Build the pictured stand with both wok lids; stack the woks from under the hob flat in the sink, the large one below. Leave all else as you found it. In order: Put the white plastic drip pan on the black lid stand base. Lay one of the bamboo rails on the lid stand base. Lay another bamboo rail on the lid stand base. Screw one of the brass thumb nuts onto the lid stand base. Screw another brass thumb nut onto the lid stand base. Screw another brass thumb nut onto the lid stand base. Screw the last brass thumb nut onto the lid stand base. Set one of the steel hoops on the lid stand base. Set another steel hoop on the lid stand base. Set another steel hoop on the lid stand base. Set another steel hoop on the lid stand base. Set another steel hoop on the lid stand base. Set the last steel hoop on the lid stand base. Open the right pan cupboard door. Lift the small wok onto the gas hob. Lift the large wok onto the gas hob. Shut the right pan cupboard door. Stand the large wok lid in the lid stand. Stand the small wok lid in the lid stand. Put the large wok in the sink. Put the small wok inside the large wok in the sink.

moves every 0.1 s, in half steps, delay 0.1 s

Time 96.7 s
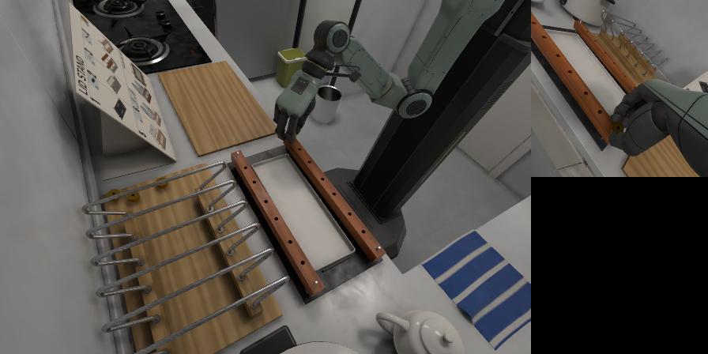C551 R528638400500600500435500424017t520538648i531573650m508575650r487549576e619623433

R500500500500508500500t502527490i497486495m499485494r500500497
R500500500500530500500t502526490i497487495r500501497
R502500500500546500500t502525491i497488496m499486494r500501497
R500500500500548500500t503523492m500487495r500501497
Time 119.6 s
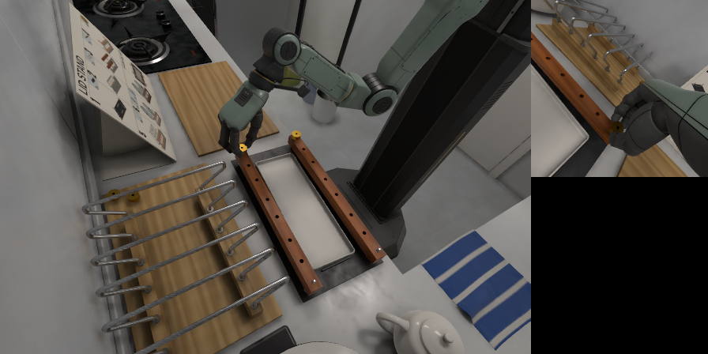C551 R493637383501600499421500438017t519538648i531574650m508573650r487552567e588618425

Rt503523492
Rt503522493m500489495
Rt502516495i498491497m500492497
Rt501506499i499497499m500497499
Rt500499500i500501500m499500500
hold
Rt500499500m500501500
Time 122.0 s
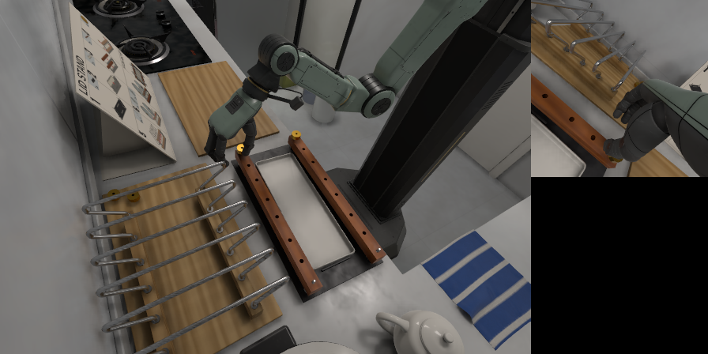C551 R487636374501600500417501444044t524523649i531586650m508586650r487548580e583616421

R473502531t491506499
R487502542t488501499
R505500544t490497500
R524502534t494493501
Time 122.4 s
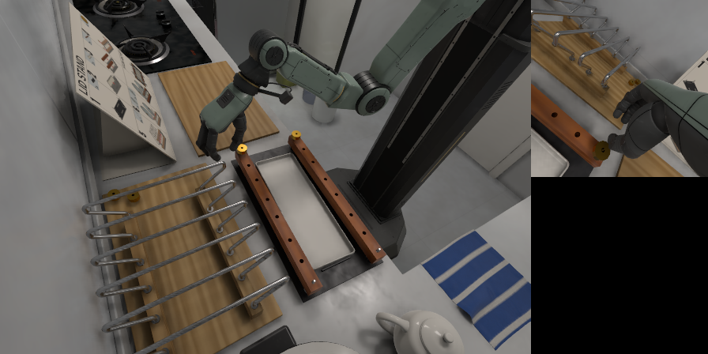C551 R483636380501600499417500444033t519534647i531586650m508586650r487548580e579615422

R536500516t499494501
R537502500t503497501
R532500486t505498500
R520502474
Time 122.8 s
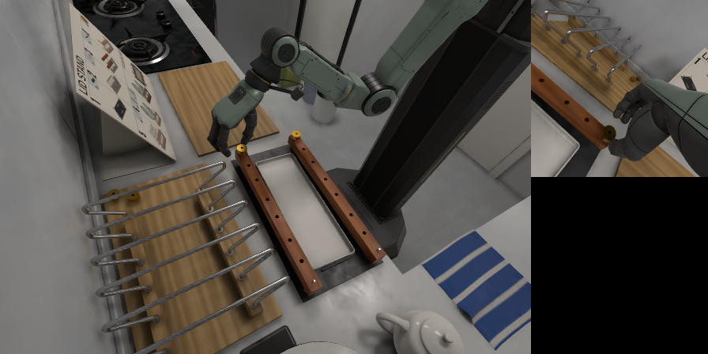C551 R490636382500600499417500444041t515526649i531586650m508586650r487548580e585617424

R507500465t504501500
R491500463t504503500
R478500471t502504500
R466500487t501505500
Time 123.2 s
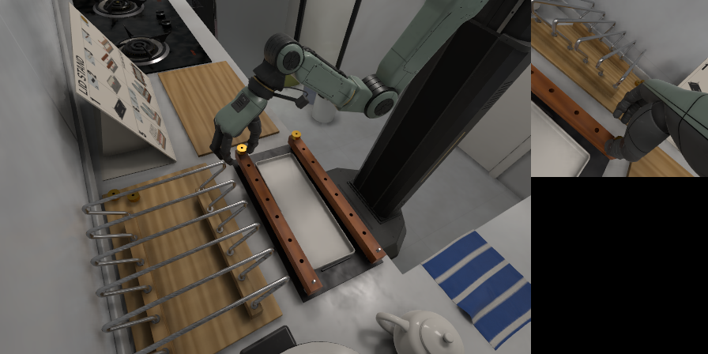C551 R490636375501600500417500444043t522524649i531586650m508586650r487548580e586617422

R465502501t499505500
R468500518t497505499
R475500532t493503499
R490500539t491499499
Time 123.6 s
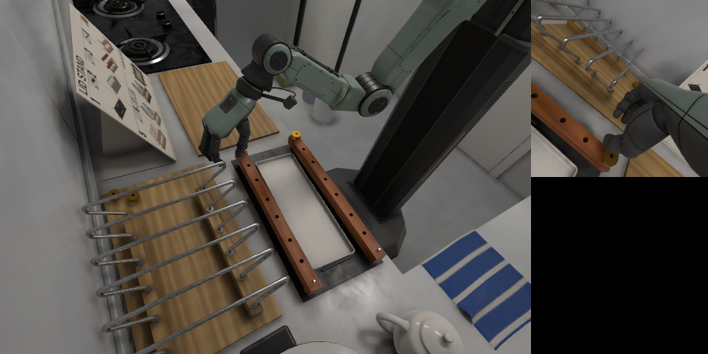C551 R484636376501600499417500444035t526532648i531586650m508586650r487548580e580615421

R506502540t491495500
R524502534t493492501
R535500518t496489502
R537502500t499492502
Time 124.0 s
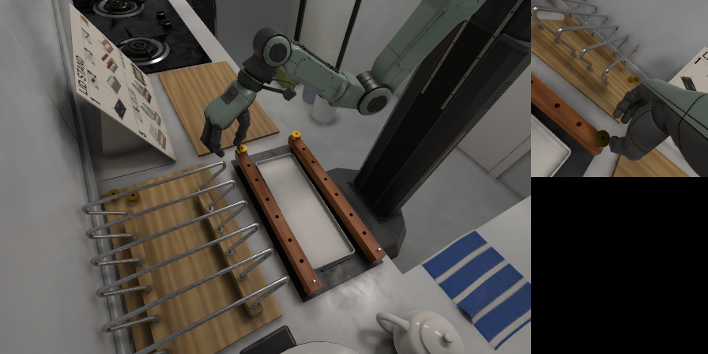C551 R486636383501600499417500444037t516530648i531586650m508586650r487548580e582616423

R532502484t502494501
R520502474t503497501
R507500467
R493500468t503502500
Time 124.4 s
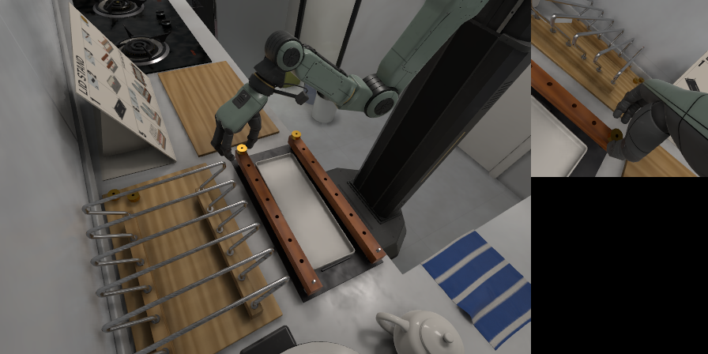C551 R491636379500600500417500444045t516522649i531586650m508586650r487548580e587617424

R480498471t503505499
R468500485t502507499
R463500500t500509499
R466500517t497509499
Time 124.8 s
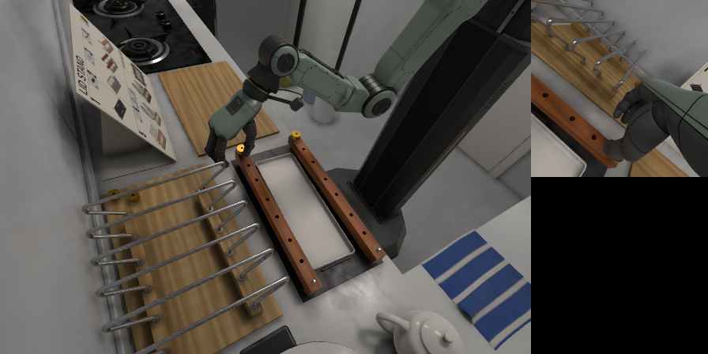C551 R487636374501600500417501444045t524522649i531586650m508586650r487548580e583616421

R473500531t493507499
R487500542t489503499
R503500544t489497500
R522502533t492493501
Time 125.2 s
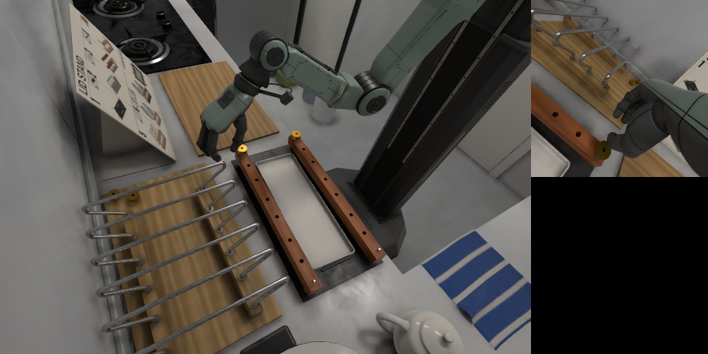C551 R483636380501600499417500444030t521536647i531586650m508586650r487548580e580615422

R535500518t496491501
R537500500t501494501
R532500484t504496501
R520502474t505498501
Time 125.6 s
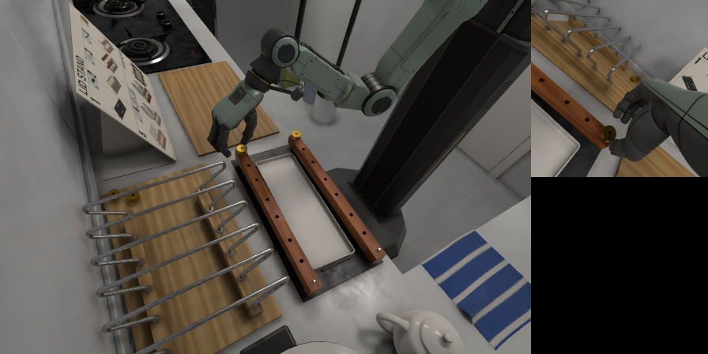C551 R490636382500600499417500444041t514526648i531586650m508586650r487548580e585617424

R507502465t505500500
R493500466t504502500
R478500471t503504499
R466500485t501505499
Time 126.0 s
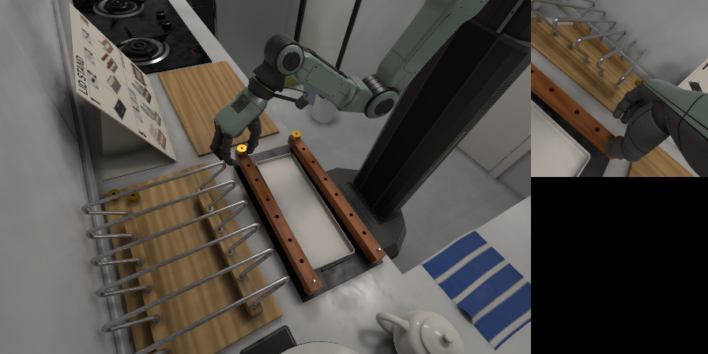C551 R491636375501600500417500444045t521522649i531586650m508586650r487548580e586617422

R463500500
R468500518t497504500
R475500532t493504500
R487500544t490500500
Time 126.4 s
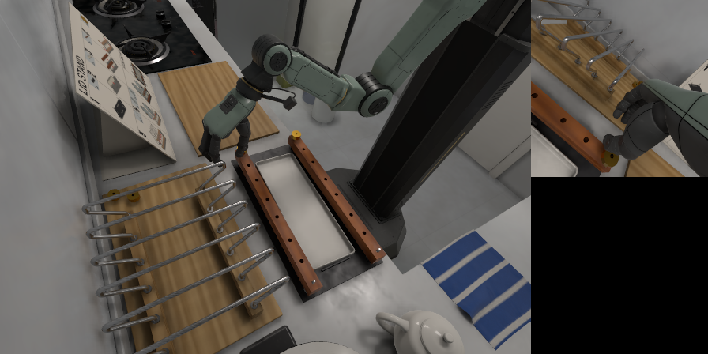C551 R484636375501600499417500444036t526531648i531586650m508586650r487548580e580615421

R499502545t491495501
R504502529t493492501
Rt498494501
Rt502498500
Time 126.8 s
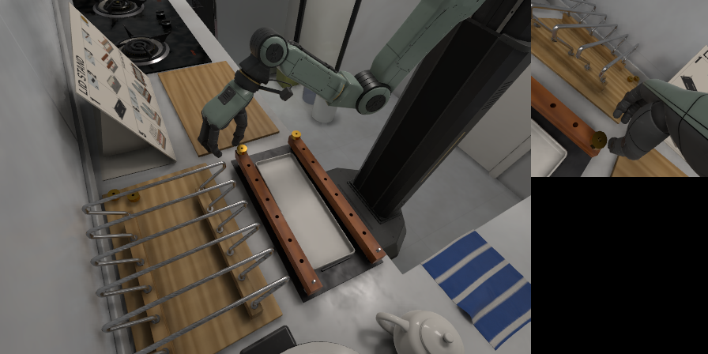C551 R483636383501600499417500444039t516528649i531586650m508586650r487548580e580615423

Rt503499500
R504500501t503502500i500498500m500498500
R520500504t502504500m500499500
R536500505t501508499i500497499m500497499r500500498
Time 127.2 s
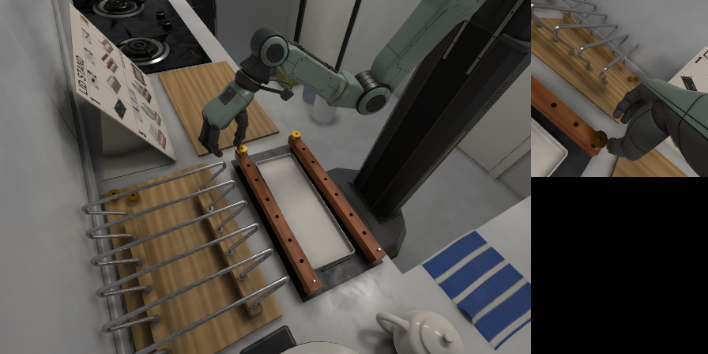C551 R484636383501600499417500444038t519528649i531585650m508585650r487548580e581615423

R540500496t501499500i500499500m500499500r499500500
R536500483t503495501r500500501
R525502468t506495501r500500501
R510502461t507498501
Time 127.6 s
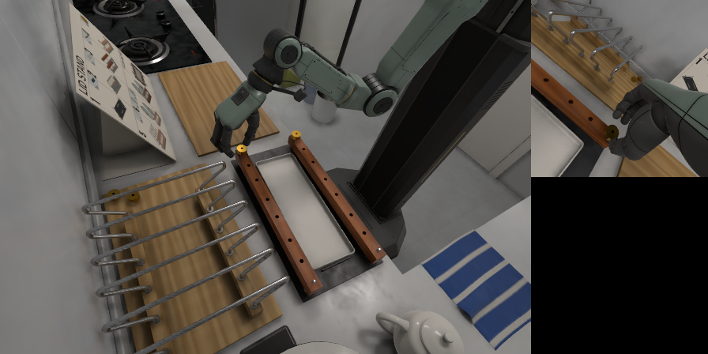C551 R491636382500600499417500444038t516527649i531583650m508584650r486548580e586617424

R493502464
R478500471t503503500
R468500487500500500500t501503499
R465500501t499504499
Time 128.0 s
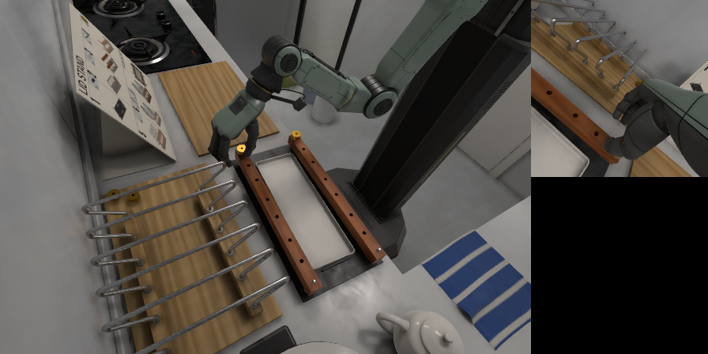C551 R489636374501600500417501444039t524525649i531583650m508584650r486548580e585617421

R468500516t496503499
R475500530t493502500
R489500541t491500500
R507502542t491496501
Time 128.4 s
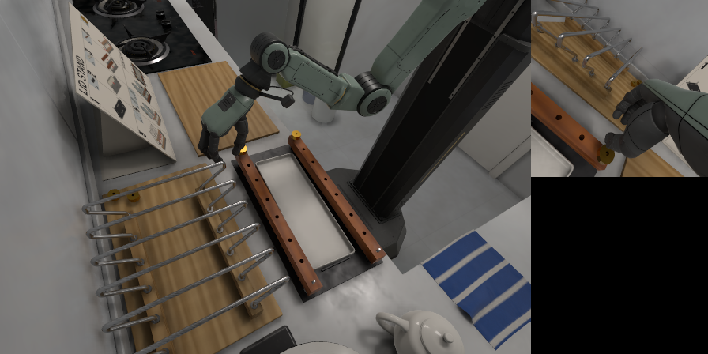C551 R483636377501600500417500444030t524534648i531583650m508584650r486548580e580615421

R524502534t493492501
R535500518t496489501
R539502500t499490501
R534502485t501494501
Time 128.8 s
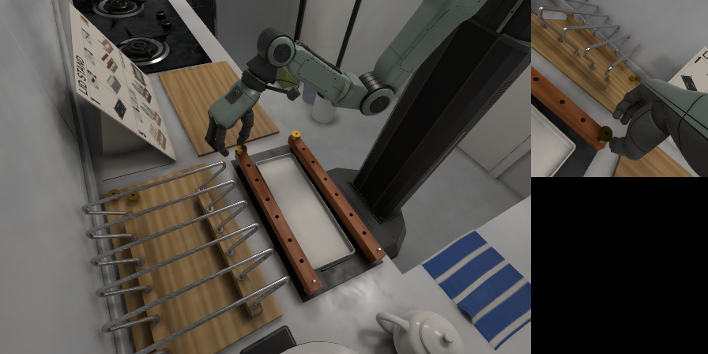C551 R488636383500600499417500444036t515529648i531583650m508584650r486548580e584616424

R522502472t503497501
R509500467t504502500
R493500468t504504500
R477500473t503505500
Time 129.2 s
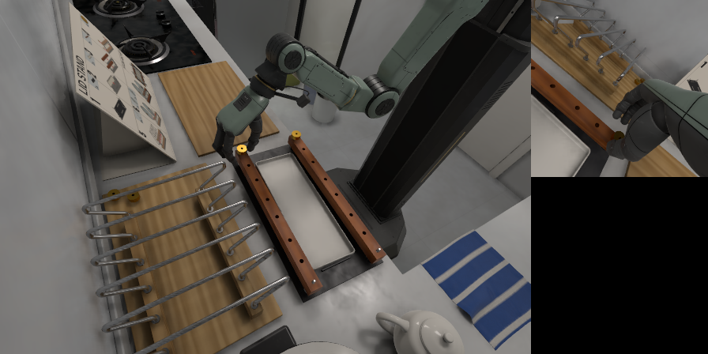C551 R492637377501600500417500444041t518523649i531583650m508584650r486548580e587618423

R466500485t501507499
R464500498t499507499
R466500517t497507499
R473500531t494505499
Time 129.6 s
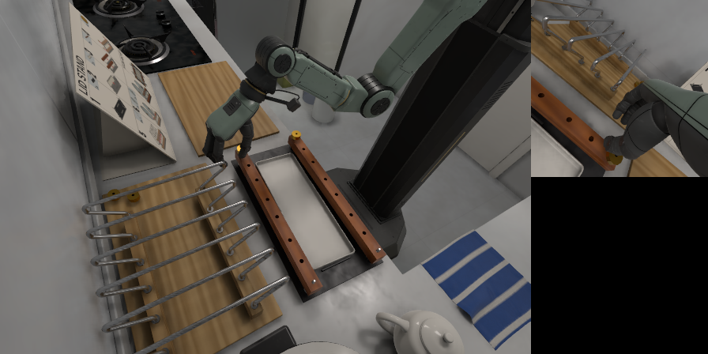C551 R486637374501600500417501444035t525529649i531583650m508584650r486548580e582615421

R489500541t492501500
R505500542t493496500
R522502531t494493501
R535498518t497490501
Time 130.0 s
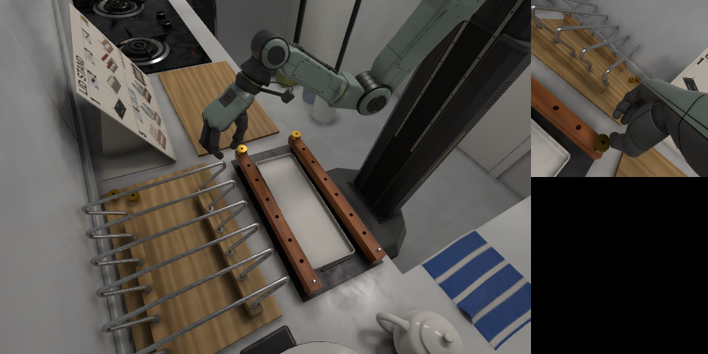C551 R484636382500600499417500444028t518537647i531583650m508584650r486548580e581615423

R546492506t500490502
R547486498t503491502
R529490496t503496501
Rt503501500
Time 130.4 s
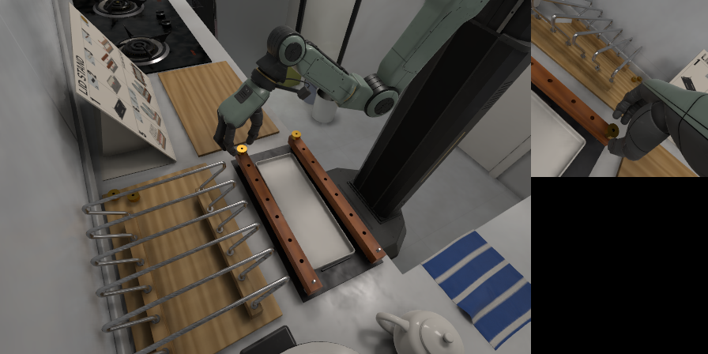C551 R493634383500600500417500444038t517527649i531583650m508584650r486548580e587618424

R500514500
R500524500
R502518500
hold
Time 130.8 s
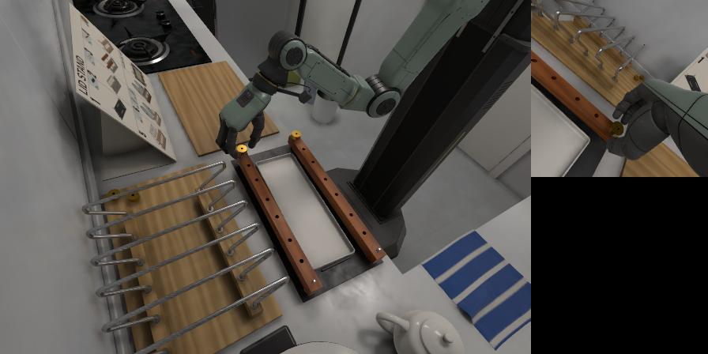C551 R494638383501600500417500444037t519528649i531583650m508584650r486548580e589618425

hold
R500500500
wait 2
R500498500
R496494499
R493492494
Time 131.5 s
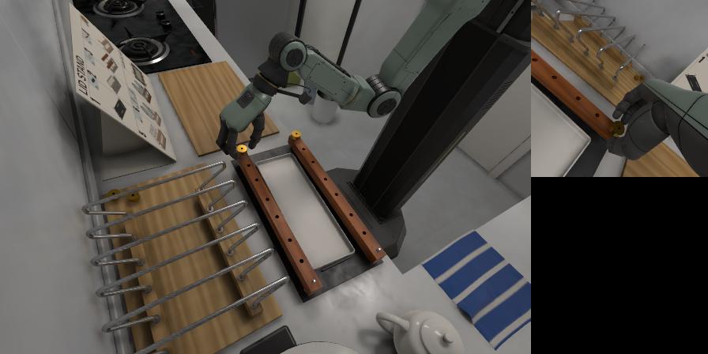C551 R494638383501600500417500444037t519528649i531583650m508584650r486548580e590618425

R492494480
R491498463
R485500462
R478500469t501504500
